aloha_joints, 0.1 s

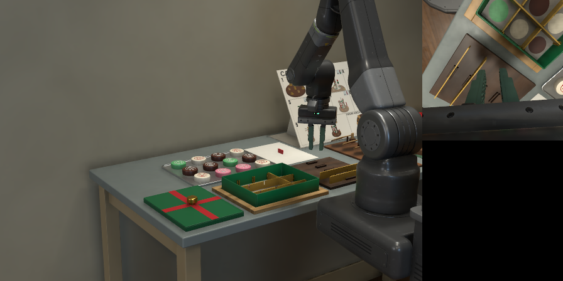R joints 2 37 103 0 40 38, 469 -79 120, 0 0 -100, 65 76 0, 20. Torso joints 536. Base. Camera -1036 982 685, 87 -41 -29, -43 -90 -1
[0.034, 0.640, 1.799, 0.002, 0.706, 0.669, 0.18, 0.536, 0.000, 0.000, 0.000]

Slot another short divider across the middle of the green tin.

[0.085, 0.649, 1.783, -0.003, 0.712, 0.793, 0.18, 0.536, 0.000, 0.000, 0.000]
